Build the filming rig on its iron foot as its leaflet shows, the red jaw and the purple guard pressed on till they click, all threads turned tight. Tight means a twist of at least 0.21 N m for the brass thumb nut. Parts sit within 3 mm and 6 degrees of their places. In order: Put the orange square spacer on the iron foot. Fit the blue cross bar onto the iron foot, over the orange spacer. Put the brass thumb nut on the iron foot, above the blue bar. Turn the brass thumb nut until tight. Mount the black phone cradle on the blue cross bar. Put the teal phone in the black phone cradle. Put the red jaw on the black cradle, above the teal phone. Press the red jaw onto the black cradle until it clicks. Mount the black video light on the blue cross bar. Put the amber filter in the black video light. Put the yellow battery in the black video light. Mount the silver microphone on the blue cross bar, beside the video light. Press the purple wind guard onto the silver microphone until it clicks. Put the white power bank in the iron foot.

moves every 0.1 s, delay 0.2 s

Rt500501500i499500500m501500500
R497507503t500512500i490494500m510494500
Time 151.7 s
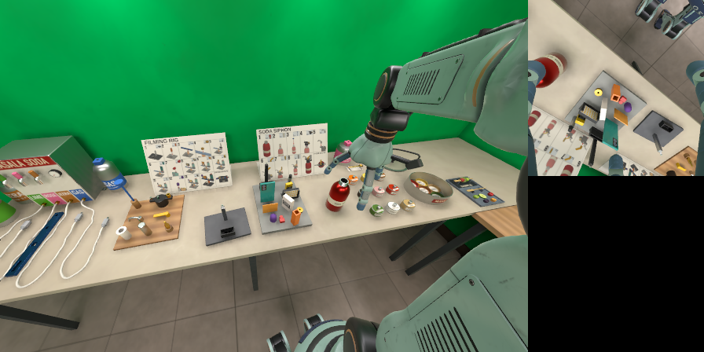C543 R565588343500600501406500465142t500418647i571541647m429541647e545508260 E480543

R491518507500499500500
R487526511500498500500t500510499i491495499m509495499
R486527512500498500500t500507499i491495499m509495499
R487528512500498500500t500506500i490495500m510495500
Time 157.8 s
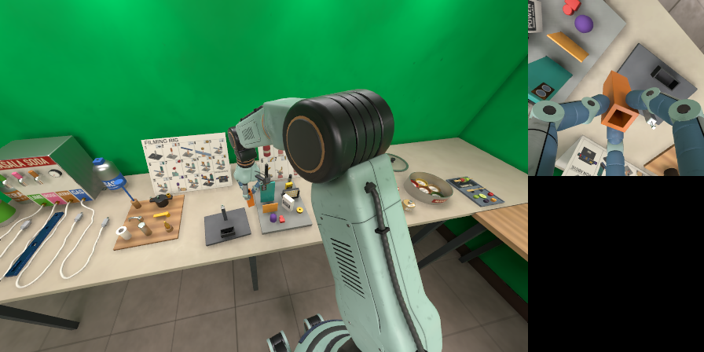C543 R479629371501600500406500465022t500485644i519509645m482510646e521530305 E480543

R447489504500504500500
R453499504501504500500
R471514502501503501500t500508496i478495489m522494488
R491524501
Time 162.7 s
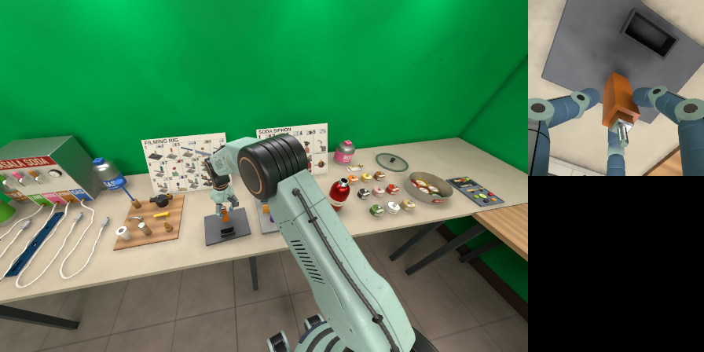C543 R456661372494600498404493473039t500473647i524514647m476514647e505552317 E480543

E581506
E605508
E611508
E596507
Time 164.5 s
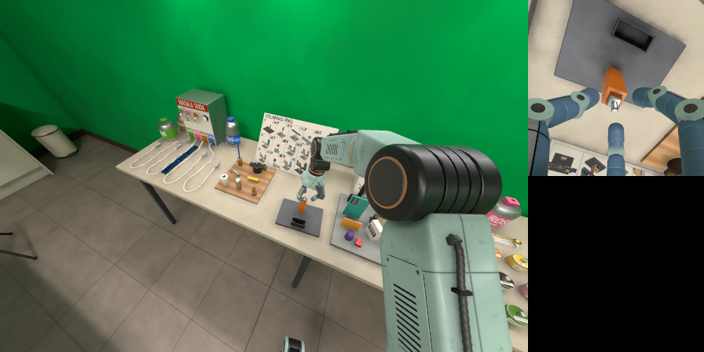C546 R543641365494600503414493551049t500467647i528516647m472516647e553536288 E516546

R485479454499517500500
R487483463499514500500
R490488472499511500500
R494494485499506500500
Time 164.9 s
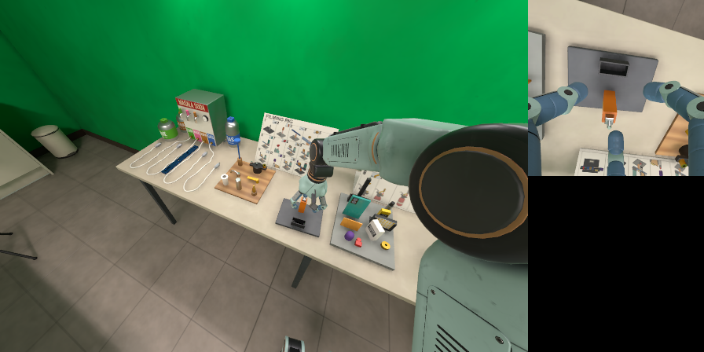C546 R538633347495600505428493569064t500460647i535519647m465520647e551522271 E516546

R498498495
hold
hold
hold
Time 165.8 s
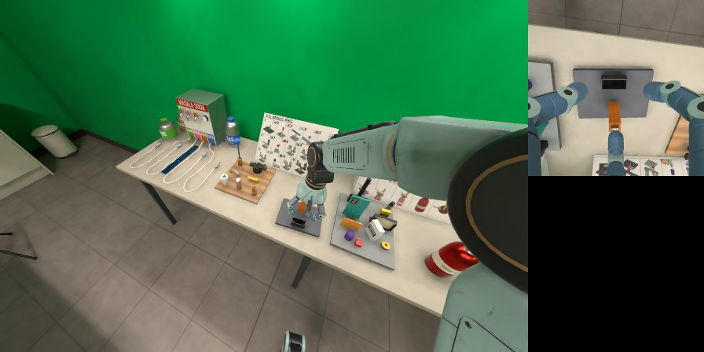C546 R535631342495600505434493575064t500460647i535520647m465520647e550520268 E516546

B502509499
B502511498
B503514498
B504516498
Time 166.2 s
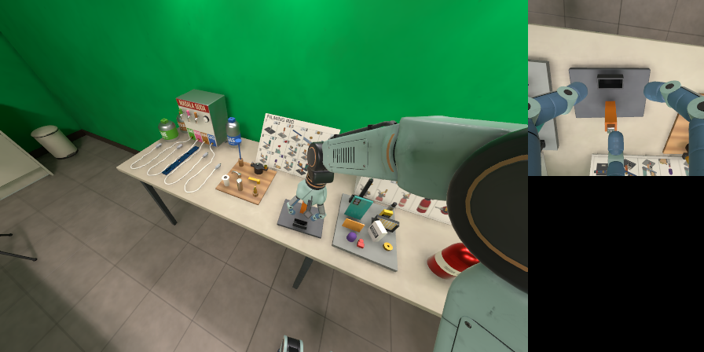C546 R535631342495600505434493575064t500460647i535520647m465520647e551520268 E516546

B504517498
B504519497
B504521497
B505523497
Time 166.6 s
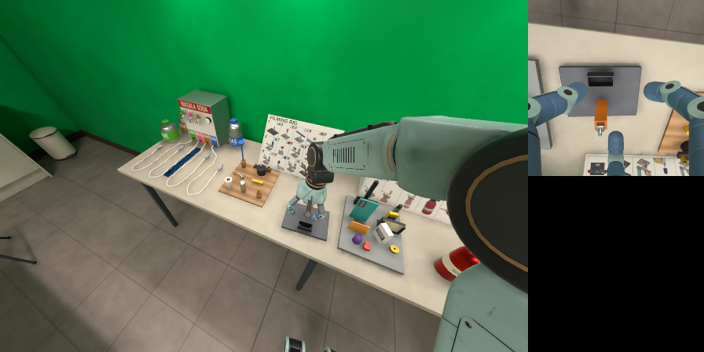C546 R535631342495600505434493575064t500460647i535520647m465520647e551520268 E516546

B506524497
B506526496
B506527496
B506529496
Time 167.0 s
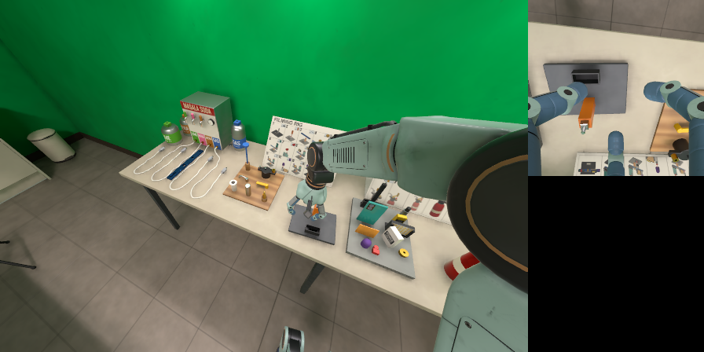C546 R536631342495600505434493575064t500460647i535520647m465520647e549520269 E516546

B507531496
B507532496
B507533495
B508534495
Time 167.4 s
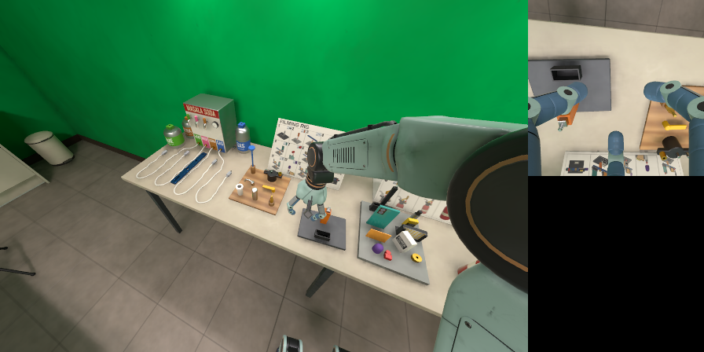C546 R536631342495600505434493575064t500460647i535520647m465520647e551520268 E516546

B508535495
B508536495
B508537495
B509539495
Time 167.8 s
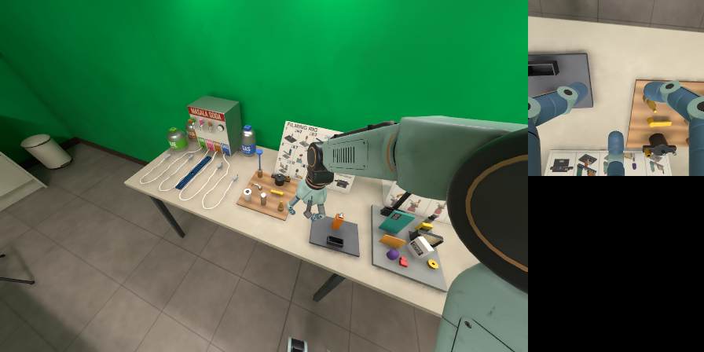C546 R536631342495600505434493575064t500460647i535520647m465520647e551520268 E516546

B509539495
B509539494
B509540494
B509540494
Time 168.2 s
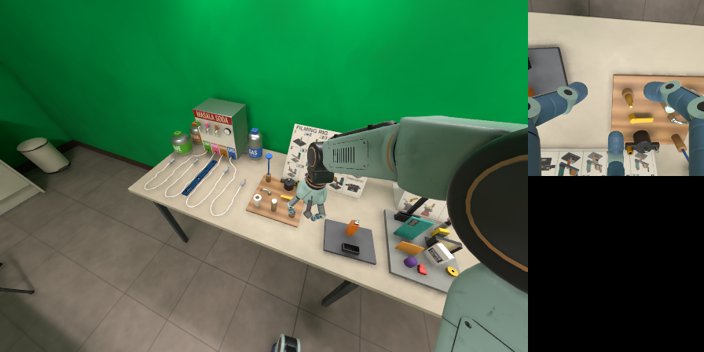C546 R536631342495600505434493575064t500460647i535520647m465520647e551520268 E516546

B509540495
B509541495
B509541494
B509541494
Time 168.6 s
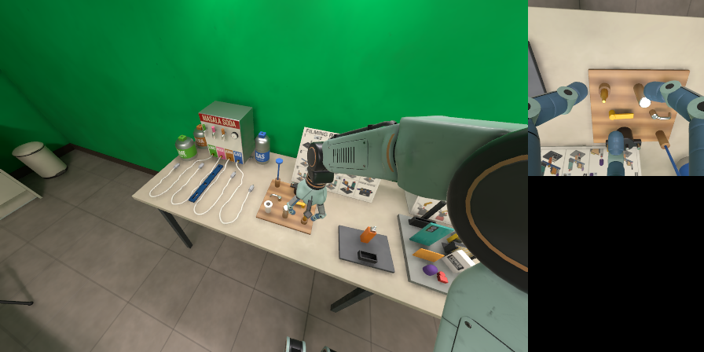C546 R535631342495600505434493575064t500460647i535520647m465520647e551520268 E516546

B509541494
B509540495
B509539495
B509540494
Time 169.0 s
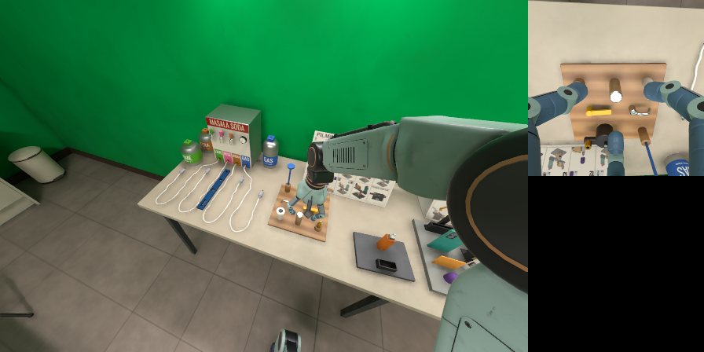C546 R536631342495600505434493575064t500460647i535520647m465520647e551520268 E516546

B509539494
B509538495
B508537495
B508536495
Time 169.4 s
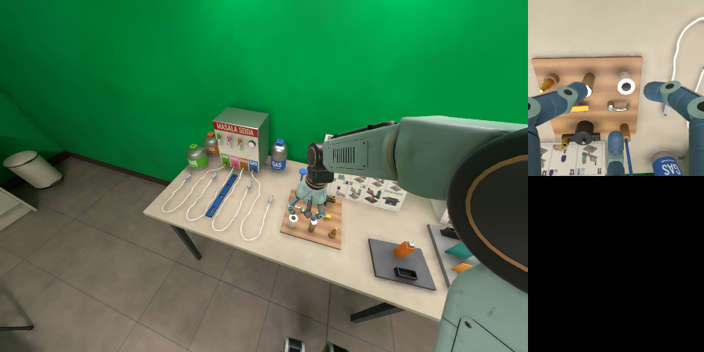C546 R536631342495600505434493575064t500460647i535520647m465520647e549520269 E516546

B508535495
B508535495
B507534495
B507532496
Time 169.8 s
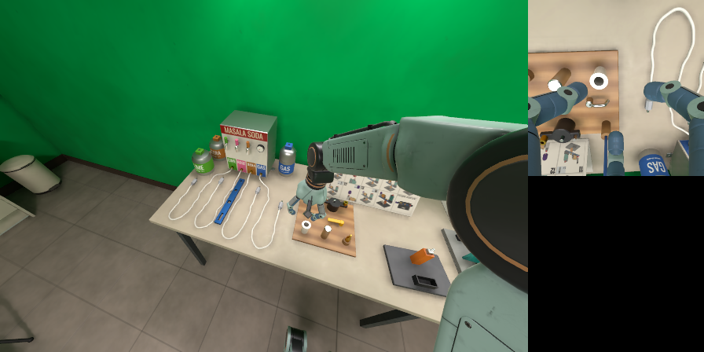C546 R536631342495600505434493575064t500460647i535520647m465520647e549520269 E516546

B507531496
B507529496
B506527496
B506526496
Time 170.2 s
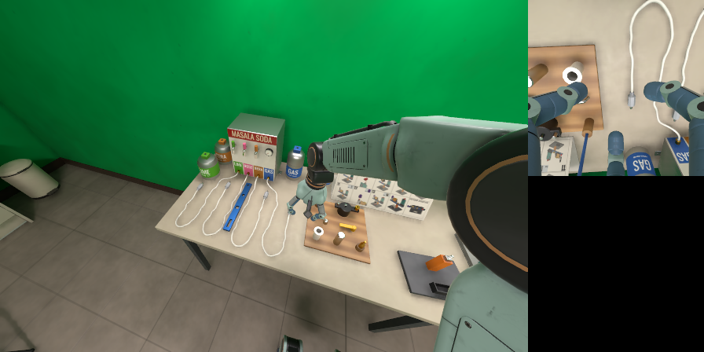C546 R536631342495600505434493575064t500460647i535520647m465520647e549520269 E516546

B505524497
B505523497
B505521497
B504519497
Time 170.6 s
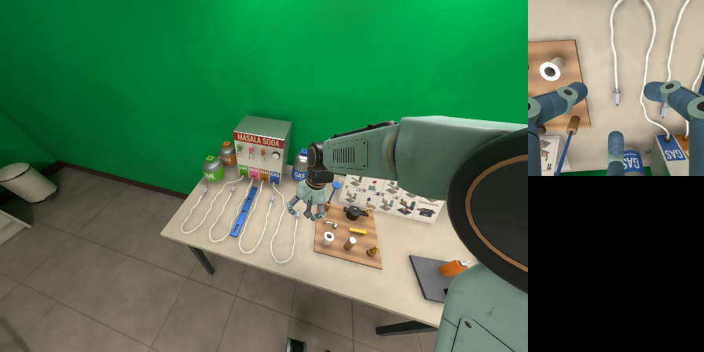C546 R536631342495600505434493575064t500460647i535520647m465520647e550520268 E516546

B504517498
B504516498
B503514498
B502511498
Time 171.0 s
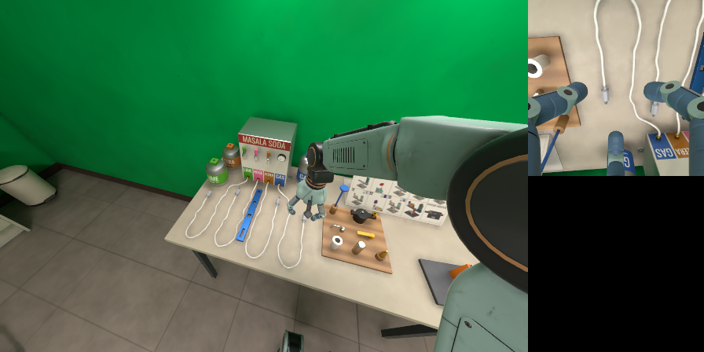C546 R536631342495600505434493575064t500460647i535520647m465520647e550520268 E516546

B502509499
B502507499
B501505499
B500503500
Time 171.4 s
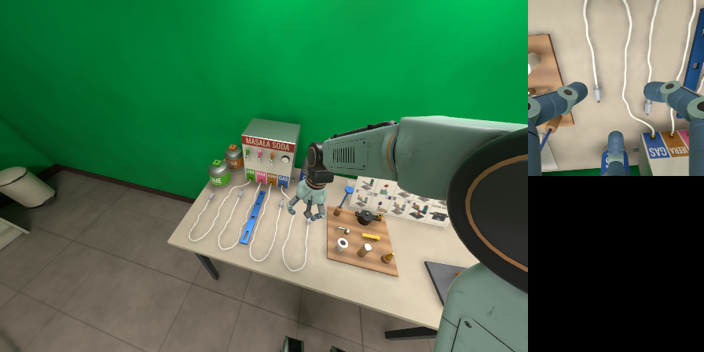C546 R536631342495600505434493575064t500460647i535520647m465520647e551520268 E516546

hold
hold
hold
hold
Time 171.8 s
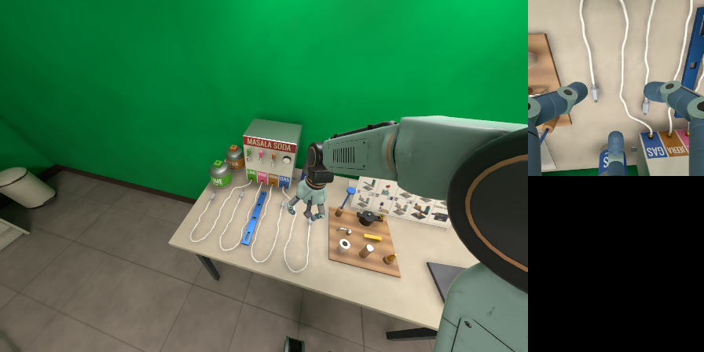C546 R536631342495600505434493575064t500460647i535520647m465520647e551520268 E516546

hold
hold
E489500
E464500
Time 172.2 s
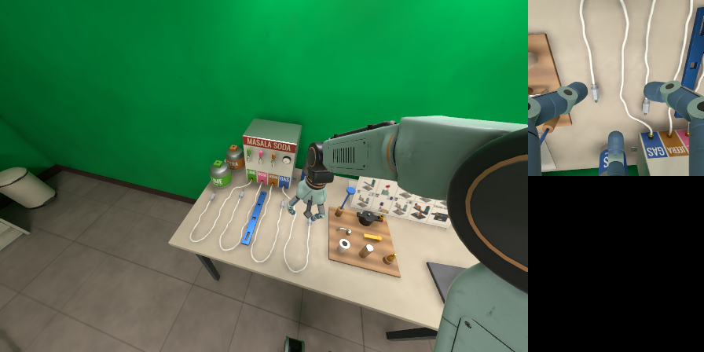C546 R535631342495600505434493575064t500460647i535520647m465520647e551520268 E516546

E431500
E403500
E391500
E400500
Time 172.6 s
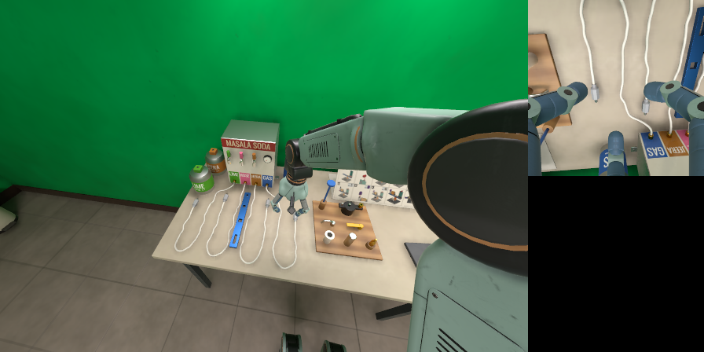C546 R509631347494600503418493557064t500460647i535520647m465520647e541520279 E503546

E428500
hold
hold
hold
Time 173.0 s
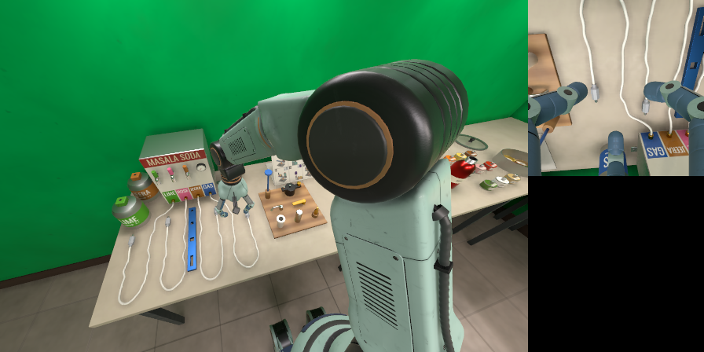C546 R470631342493600501403493525064t500460647i535520647m465520647e523520290 E482546

hold
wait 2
R498501500t500502500i498499500m501499500
R487509500500496500500t500504499i495498499m504498499
R474519499500492499500t500509498i489494497m511494497
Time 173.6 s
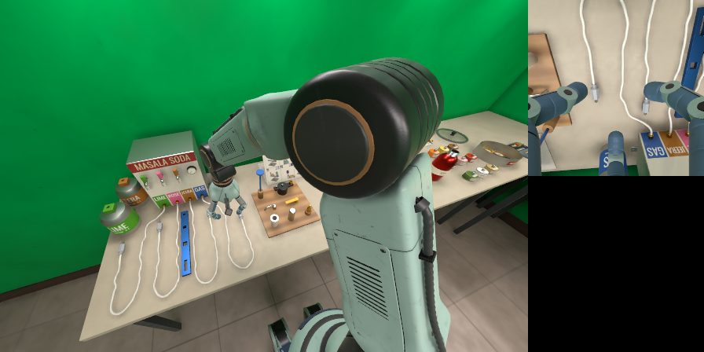C546 R468631342493600501403493523064t500460647i535520647m465520647e522521290 E481546

R462528499500489498500t500501500i499500500m501500500
R454533499500487498500i503502501
R450536499500486499500
R449537499500486499500
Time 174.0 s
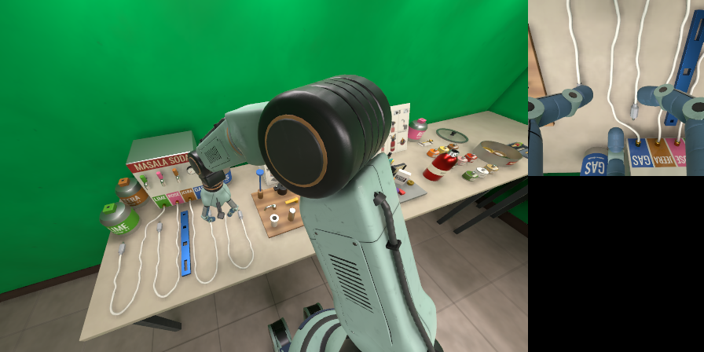C546 R452642341496600500400496508055t500464646i530518646m469518646e510530296 E481546

R449537499500485499500t500499500
R449537499500485499500
R450536499501486499500
R453535498501486500500
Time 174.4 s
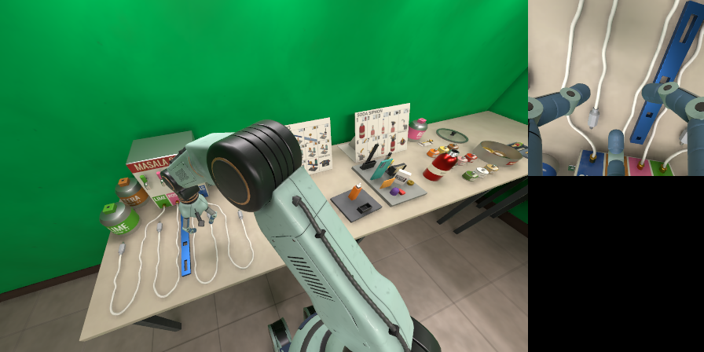C546 R433656341498600499401498489059t500462647i533519647m467519647e492548301 E481546

R461529499501488500500
R471521499501492500500
R485511500501496500500
R495503500
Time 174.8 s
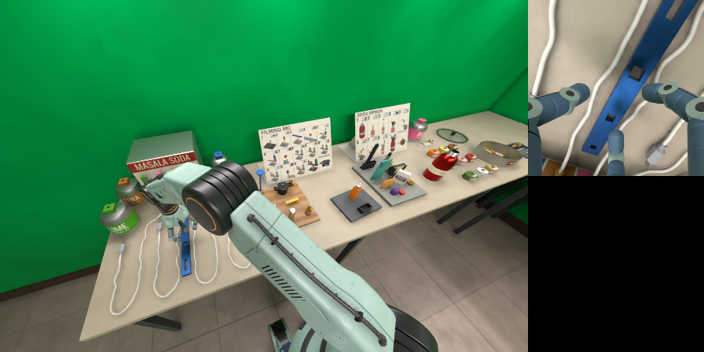C546 R415669340501600500404500470059t500462647i533519647m467519647e480567302 E481546

hold
hold
R501509498
R502518495500499500500
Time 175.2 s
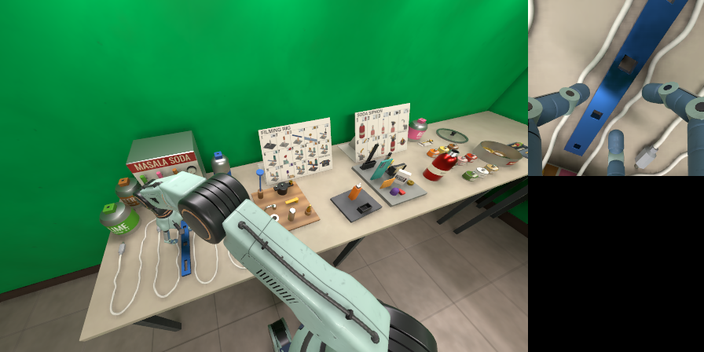C546 R412671340500600500405501468059t500462647i533519647m467519647e479569302 E481546

R502519496
R501515498
R499510499
R497506499
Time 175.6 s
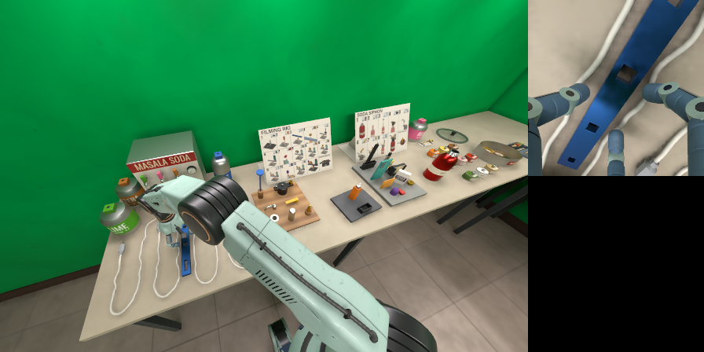C546 R413678338501600500405501467059t500462647i533519647m467519647e478572302 E481546

R498504499
hold
R500502500t500505500i495497500m504498500
hold
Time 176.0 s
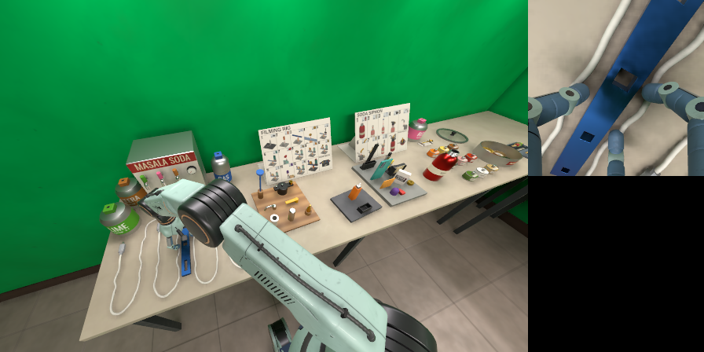C546 R412680338500600500405500467059t500462647i533519647m467519646e477573302 E481546

Rt500505500m504498500
R501502500t500505500i495498500m504498500
Rt500501500i495498500m504498500
Rt500499500i496497500m504498500
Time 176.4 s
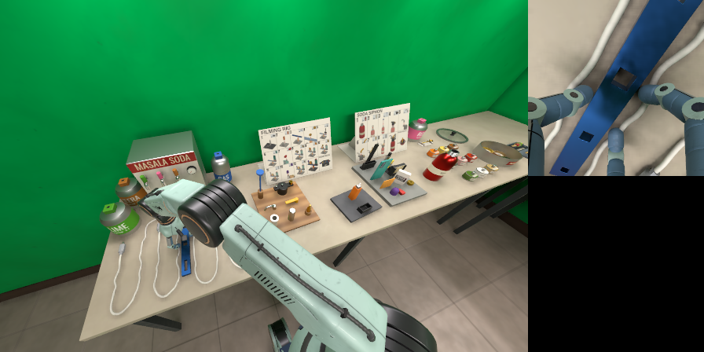C546 R412680338500600500405500467051t500466647i529516647m470517646e477573302 E481546

Ri496497500m504498500
Ri496497500m504498500
R501502501500500500500i496497500m504498500
Ri496497500m504498500
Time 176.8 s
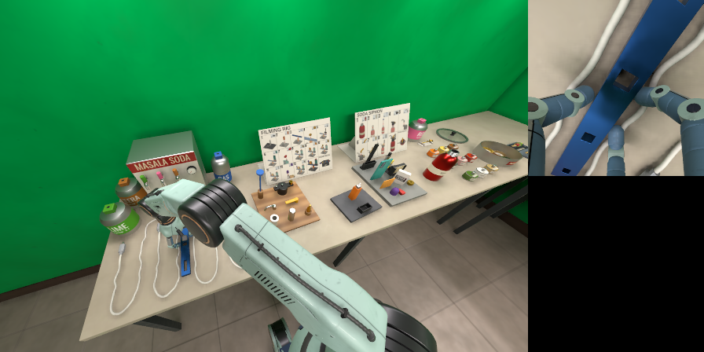C546 R412680338500600500405500468045t500466647i525514647m475515646e477573302 E481546

Ri496497500m504498500
Ri500499500m503497500
Ri501500500m504497500
hold
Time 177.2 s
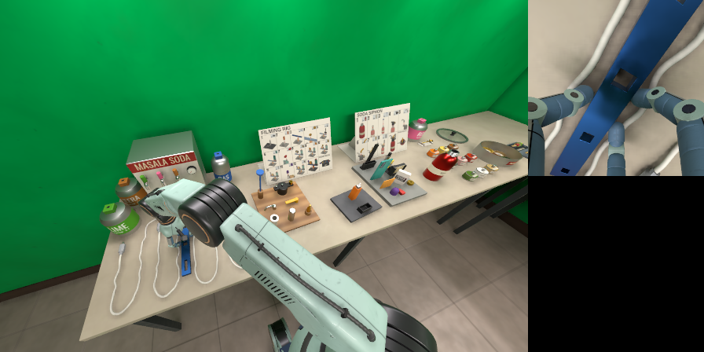C546 R412680338500600500405500468039t500466647i522513647m479512646e477573302 E481546

Rm504497500
Rm504497500
Rt500504499i496498499m503498499
Rt500508498i492495497m506496497
Rt500511497i489494495m509494495
Ri492495496
R500501499i495494497m506492496
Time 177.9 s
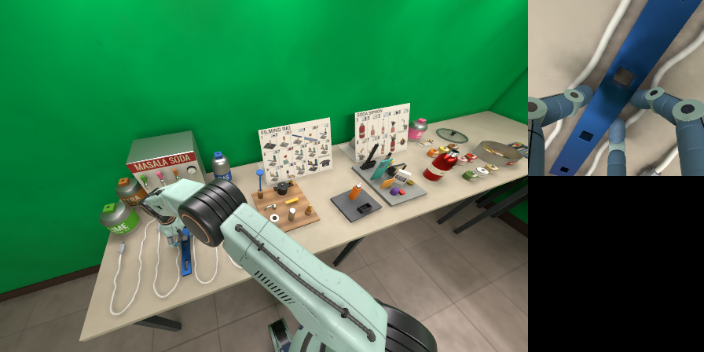C546 R412680338500600500405500467032t500467646i517511645m485511645e477573302 E481546

Ri497494499m504492497
Ri498494499
R500500500
R500493500t500510497m503492497
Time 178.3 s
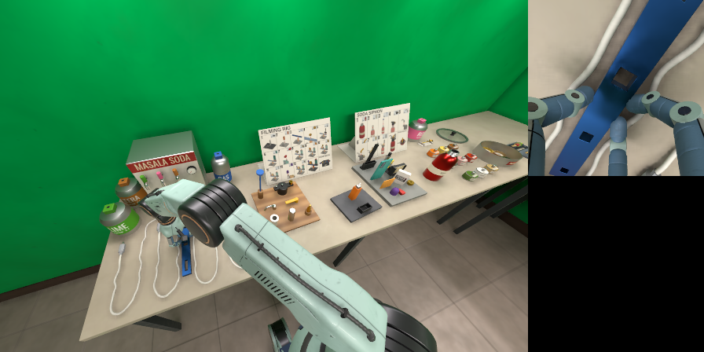C546 R412680338500600500405500467030t500467646i515511645m487511645e477573302 E481546

R500486500
R500482500i499494498m502491498
R500482500
R500488500
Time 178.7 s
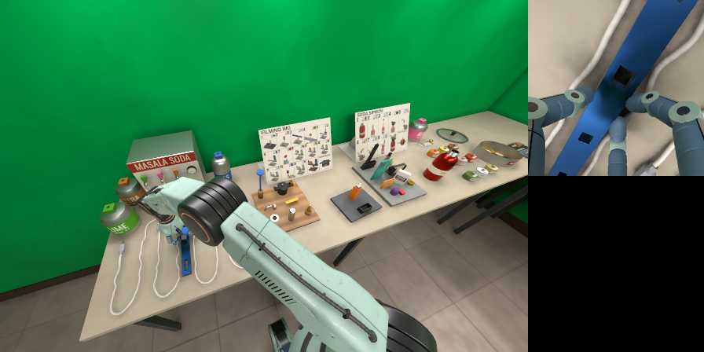C546 R412676338500600500405500468030t500467647i516511645m487510644e478570301 E481546

R500495500
Ri500494499m501492498
hold
R500497500500501500500
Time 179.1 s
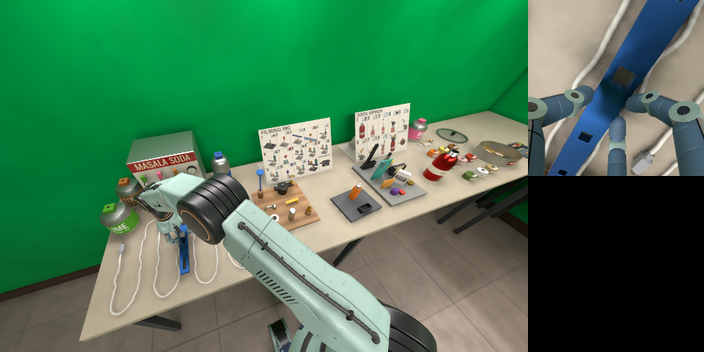C546 R412673338500600500405500468030t500467647i516510645m486510645e479569301 E481546

R500484500500506500500
R501468501500513500500
R509458501500524499500i501493499
R520457503500534499500
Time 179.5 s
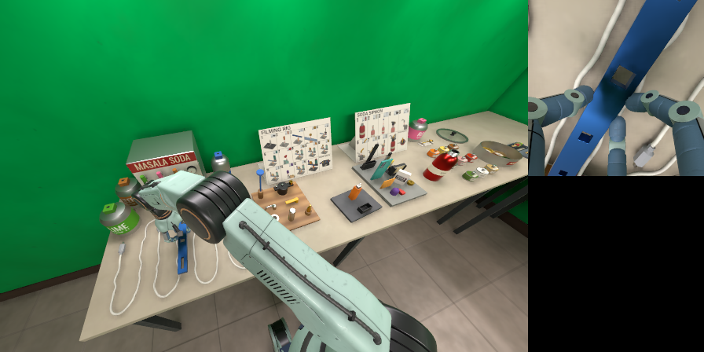C546 R412666338500600500403500477030t500467647i516510645m486510645e480565300 E481546

R538470505500537500500
R553484507499538500500
R560492507499537499500
R560493507499536499500
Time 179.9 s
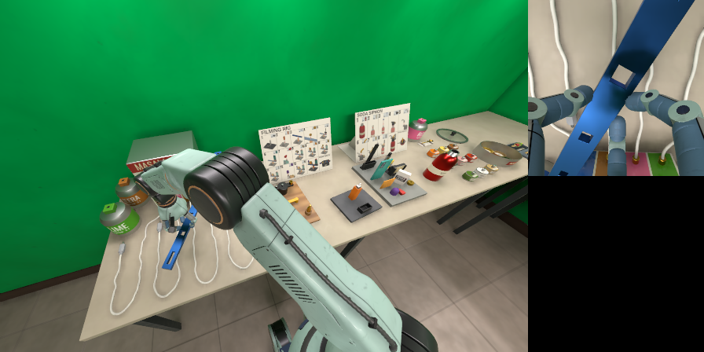C546 R431653341500600499407500536030t500466647i517509645m487510645e491548300 E481546

R560493507500536499500
R561493508500536499500
R561493508499536500500
R560493507499536500500
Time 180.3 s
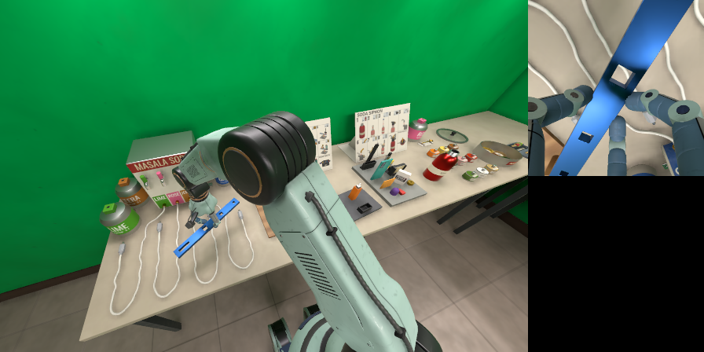C546 R457650344499600499439500579030t500466647i517509645m487510645e506535300 E481546

R560493507500536499500
R560493507500536499500
R560494508499536499500
R560494508499536499500
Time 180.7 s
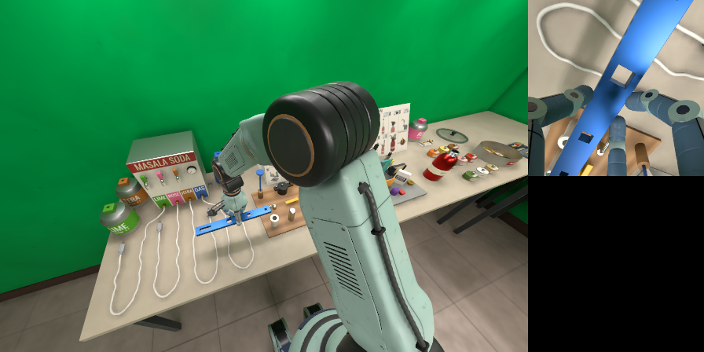C546 R483648348498600499490501599030t500466647i517509645m487510645e521526299 E481546

R560493509500536499500
R559493511500536500500
R559493513500536500500
R559494514500536499500
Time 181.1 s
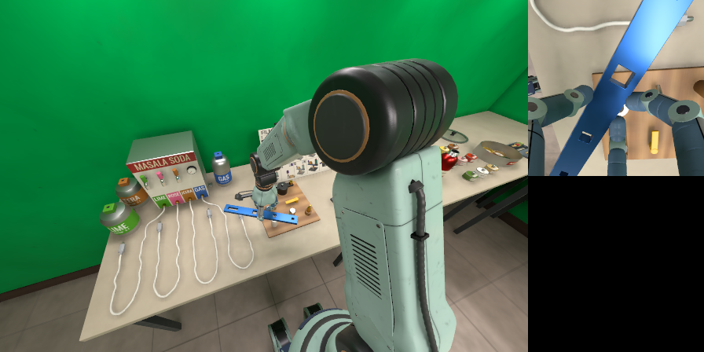C546 R509646352497600499543502590030t500466647i517509645m487510645e533521297 E481546

R559494516500536499500
R558494517500536499500
R558493519500536499500
R557493520501536499500
